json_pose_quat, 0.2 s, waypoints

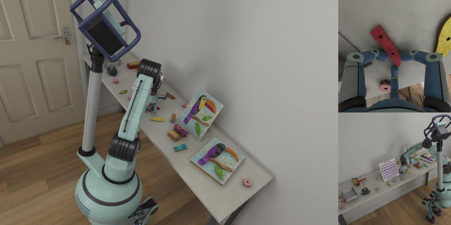R 406 270 5, -1 0 -100, -95 -31 1, 30, tips 0 -23 133, 19 11 132, -20 11 132. Base. Camera -470 -531 981, 63 46 -63, 67 -72 15
{"arm": {"position": [0.406, 0.270, 0.005], "rotation": [0.003, 0.809, -0.588, -0.001], "gripper": 0.030, "thumb": [0.000, -0.023, 0.133], "index": [0.019, 0.011, 0.132], "middle": [-0.020, 0.011, 0.132]}, "base": [0.000, 0.000, 0.000]}

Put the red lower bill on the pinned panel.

{"arm": {"gripper": 0.020, "thumb": [0.000, -0.018, 0.133], "index": [0.014, 0.009, 0.132], "middle": [-0.015, 0.009, 0.133]}}
